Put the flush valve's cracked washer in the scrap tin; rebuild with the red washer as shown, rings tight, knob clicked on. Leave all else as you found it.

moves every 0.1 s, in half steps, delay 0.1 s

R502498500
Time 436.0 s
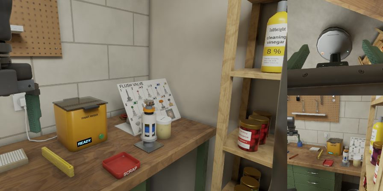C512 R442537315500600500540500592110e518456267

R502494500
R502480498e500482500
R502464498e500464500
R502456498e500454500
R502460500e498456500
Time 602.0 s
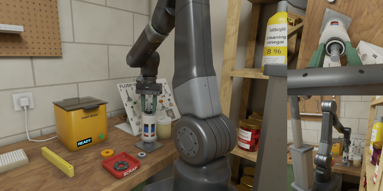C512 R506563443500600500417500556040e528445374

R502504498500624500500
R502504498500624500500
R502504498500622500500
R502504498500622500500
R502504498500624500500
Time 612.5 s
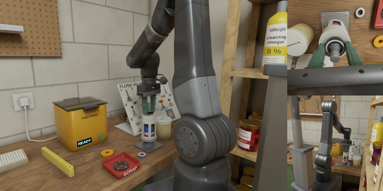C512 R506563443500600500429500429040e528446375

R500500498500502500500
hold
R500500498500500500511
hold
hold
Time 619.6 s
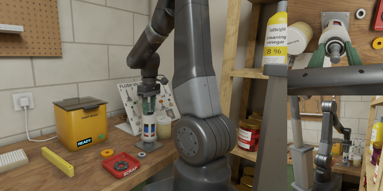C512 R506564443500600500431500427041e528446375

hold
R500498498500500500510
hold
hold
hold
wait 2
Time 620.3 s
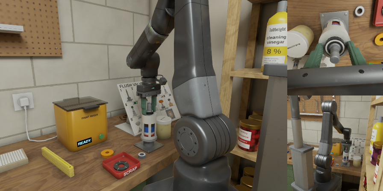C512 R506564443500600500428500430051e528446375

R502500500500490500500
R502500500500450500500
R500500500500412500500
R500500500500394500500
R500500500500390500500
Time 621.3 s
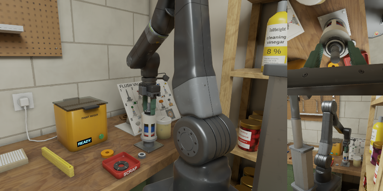C512 R506564443500600500561500421051e528446375

R502500498500390500500
R502498498500390500500
R500498500500400500500
R500498500500438500500
hold
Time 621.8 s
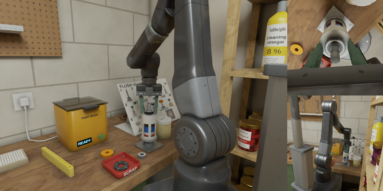C512 R506564443500600500600500504051e528446375

hold
R500500498500500500481
hold
hold
hold
hold
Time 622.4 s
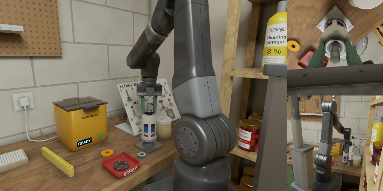C512 R506564443500600500600500508040e528446375

R500500500500528500500
R500500500500570500500
R500500500500596500500
R500500500500602500500
R500500500500604500500
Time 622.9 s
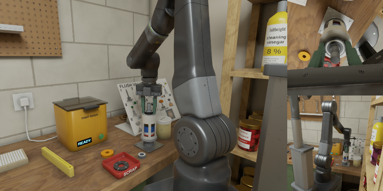C512 R506564443500600500594500466040e528446375

R500500500500604500500
R500500500500586500500
R500500500500560500500
R500500500500542500500
R500500500500532500500
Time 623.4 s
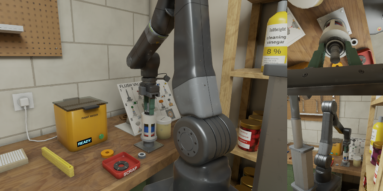C512 R506564443500600500540500408040e528446376

R500500500500528500500
R500500500500528500500
R500500500500528500500
R500500500500530500500
R500500500500530500500
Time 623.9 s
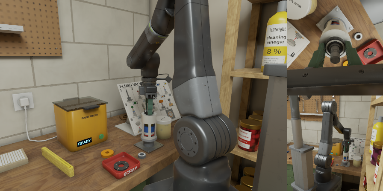C512 R506564443500600500512500401040e528446376

R500498500500532500500
R500500500500494500500
hold
hold
hold
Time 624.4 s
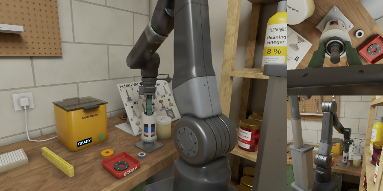C512 R506564443500600500505500400040e527446376

hold
R500500500500500500500
hold
hold
hold
R500500500500500500514
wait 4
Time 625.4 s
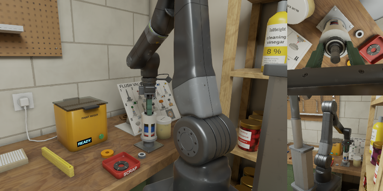C512 R506564443500600500506500400054e527446376

hold
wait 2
R500478498500496500515
R495460495500490500500
R478470487502470500500
R455498478500446500500
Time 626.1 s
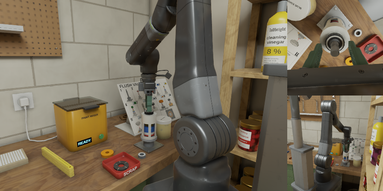C512 R504559442500600500516500401068e529445372

R433530469500424500500
R422552464500410500500
R418564461500404500500
R418570461500404500500
R418574461498404502500
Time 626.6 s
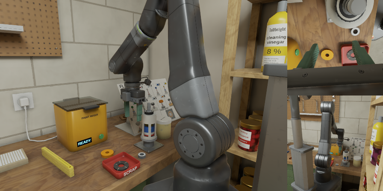C512 R486570434501600501577500436069e521447375

R418578461498404502500
R418578463500404502500
R422576462500408500500
R439562470500426500500
R459544479500448502500
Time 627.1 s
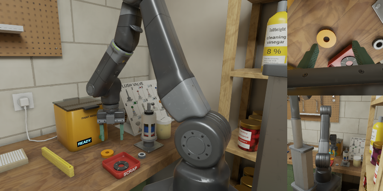C512 R464592423501600500598499522069e496456383

R480522489500474502500
R494506497500492502500
hold
hold
hold
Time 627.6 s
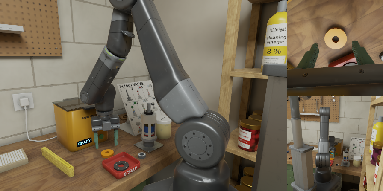C512 R461595422500600501594500533069e493458383

hold
R504498499
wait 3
R502524502498502500500
R503546504
R503550504
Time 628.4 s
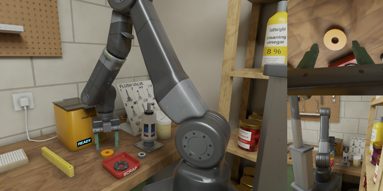C512 R461600423500600500595500532069e489461386

R502536500
R504518499
hold
hold
hold
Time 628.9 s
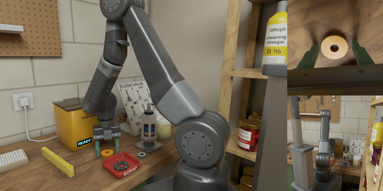C512 R461605423500600500595500532069e486464389

R502500498500500500477
hold
hold
R502498500
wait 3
R502498500500500500490
hold
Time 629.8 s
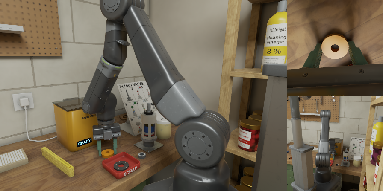C512 R461605423500600500595500532053e486464389

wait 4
R502484498
R502462500
R508430503
R517404506500498500500
R532388512500492500500
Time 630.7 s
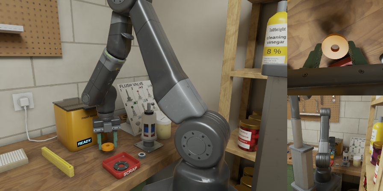C512 R463591424500600500595500533053e496456383

R545384518500488500500
R558388524500486500500
R567394529500484498500
R575402532500482498500
R583410535500480498500
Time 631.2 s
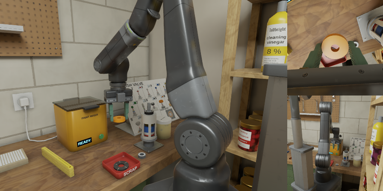C512 R478562430500600500589501545053e521446372

R592420540500478498500
R597430543500476498500
R597448543500476500500
R588470539502478500500
R562500526502486498500
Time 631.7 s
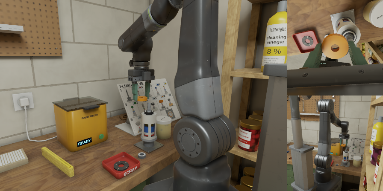C512 R500546440499600499579501561053e532444366

R532522514500492498500
R511520507
R502508502
hold
hold
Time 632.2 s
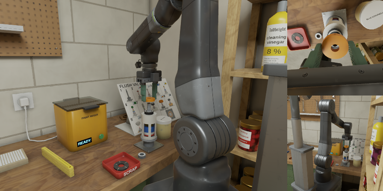C512 R506549443500600500576501565053e532444367

hold
hold
hold
R498500500
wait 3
R502506498
R503514495
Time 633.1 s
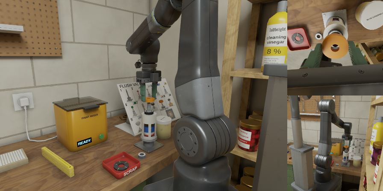C512 R506549443500600500576501565053e532444368

R501516496
R502514498
R502520500
R502526498
R500530498
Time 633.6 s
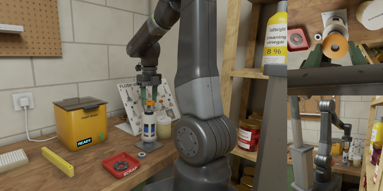C512 R506554443500600499576501565053e531444370

R500532498502500500500
R500528500
R500518498
R500508498
hold
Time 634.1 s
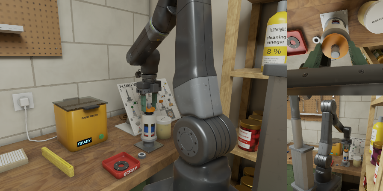C512 R506561443500600500576500565053e529445373

hold
R500500500
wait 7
R500500500500500500516
hold
hold
hold
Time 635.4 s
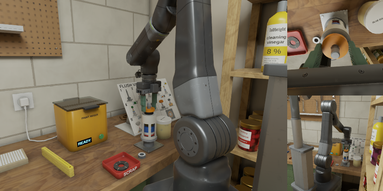C512 R506561443500600500576500565053e529445373

hold
hold
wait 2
R502474498500500500478
R501446494500496500500
R498420482500478500500
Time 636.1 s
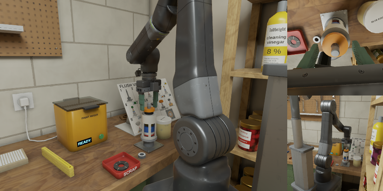C512 R506555443500600500575500566069e531444370

R492410471500454500500
R486434457500430500500
R483476448500416500500
R481522446500410500500
R483558446498412500500
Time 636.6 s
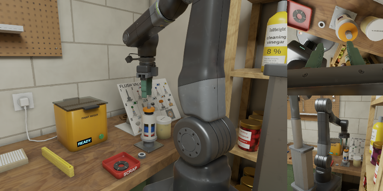C512 R503543433500600501529499596047e537443358

R485588450498418498500
R486608457500428500500
R487620465500442500500
R490622473500454500500
R493622481500466502500
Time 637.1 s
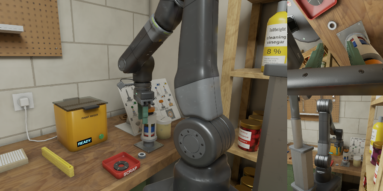C512 R499570421501600500464500593047e531444364

R498616486500476502500
R499594490500486500500
R499566494
R502534498
R502510500500500502500
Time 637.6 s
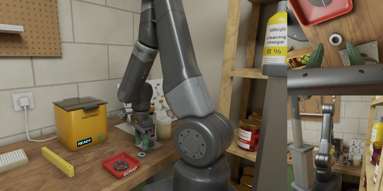C512 R498595418501600500450501586047e511451383

hold
hold
R500524500
R500546500
R500548500
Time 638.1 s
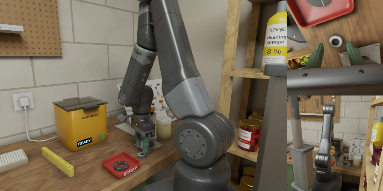C512 R498598419500600500450500586047e509452386

R500536500
R502520498
hold
hold
R502498500
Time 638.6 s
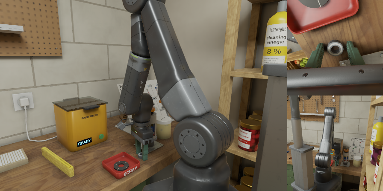C512 R498605419500600500450500586047e501457393

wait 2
R500498500500500500475
hold
R502500498
R502500498
hold
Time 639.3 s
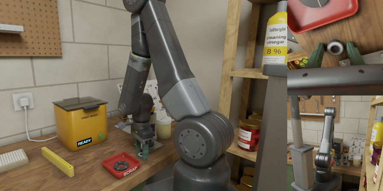C512 R498605419500600500450500586031e501457393

hold
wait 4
R502484500
R502464500
R502432502500494500500
R503406506500488500500
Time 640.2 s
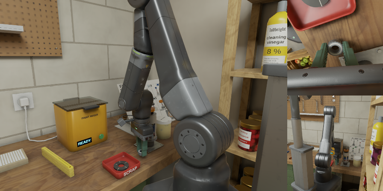C512 R498597419500600500448500585031e508453386

R506386511500480500500
R507380519500470500500
R510378527500456500500
R513382535500444500500
R514390543500430498500
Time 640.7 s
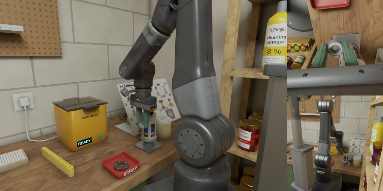C512 R500566425499600500423499564031e531444365

R515402550500422498500
R515420552500418500500
R517438554500416500500
R517460552500416498500
R515482548500424500500
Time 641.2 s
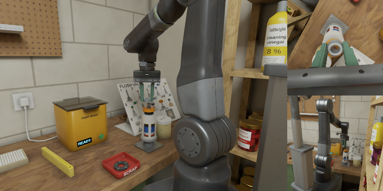C512 R505546438500600500400500494031e535443363

R511506533500448500500
R506522515502474500500
R503520504
R500508498500498500500
R500500498
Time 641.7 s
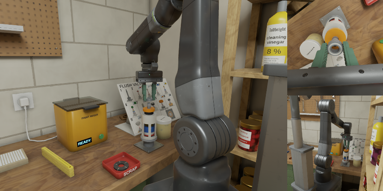C512 R506549443500600500405500470031e532444367

hold
R500500500
R500508500
R500514500
R502516498
R502516498
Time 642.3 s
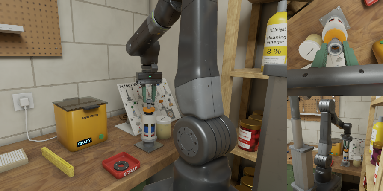C512 R506552443500600500405500470031e532444368

R500518498
R500520500
R500520500
R500516500
R500508498
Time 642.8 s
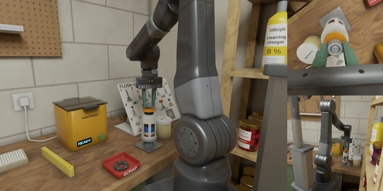C512 R506556443500600500405500470031e530445371

hold
hold
R500504500500550500500
R500504500500600500500
R500504500500620500500
R500504500500622500500
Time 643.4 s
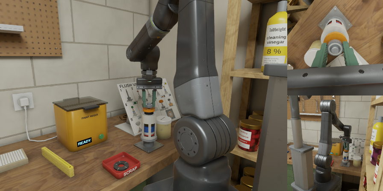C512 R506557443500600500400500504031e530445371

R500504500500622500500
R500504500500622500500
R502504500500624500500
R502504500500624500500
R502504498500622500500
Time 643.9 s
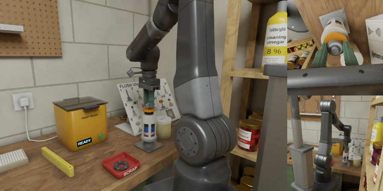C512 R506557443500600500460500592031e530445371

R502504498500622500500
R502504498500624500500
R502504498500624500500
R502504498500622500500
R501504496500622500500
